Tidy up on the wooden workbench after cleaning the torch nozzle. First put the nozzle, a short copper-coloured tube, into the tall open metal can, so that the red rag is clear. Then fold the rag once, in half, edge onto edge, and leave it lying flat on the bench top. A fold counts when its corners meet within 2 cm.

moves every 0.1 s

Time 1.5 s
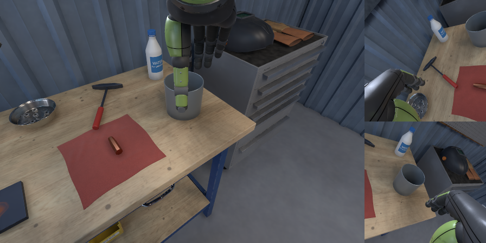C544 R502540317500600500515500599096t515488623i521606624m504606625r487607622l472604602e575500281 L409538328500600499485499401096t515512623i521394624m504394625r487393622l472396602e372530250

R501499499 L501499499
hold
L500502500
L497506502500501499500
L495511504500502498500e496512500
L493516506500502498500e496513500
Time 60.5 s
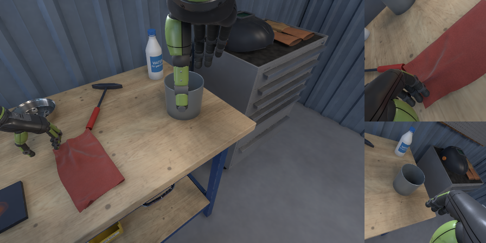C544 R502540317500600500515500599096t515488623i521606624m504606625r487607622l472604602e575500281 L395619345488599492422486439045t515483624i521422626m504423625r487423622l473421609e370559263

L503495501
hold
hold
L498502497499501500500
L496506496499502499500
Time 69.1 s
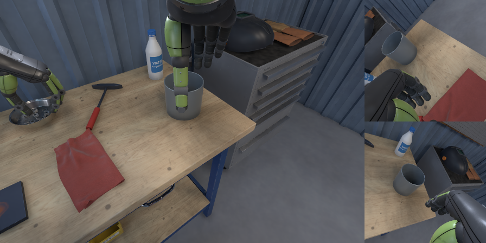C544 R502540317500600500515500599096t515488623i521606624m504606625r487607622l472604602e575500281 L420572336488599494411486456032t515477624i521429625m504430625r487429622l472427609e373557274

done
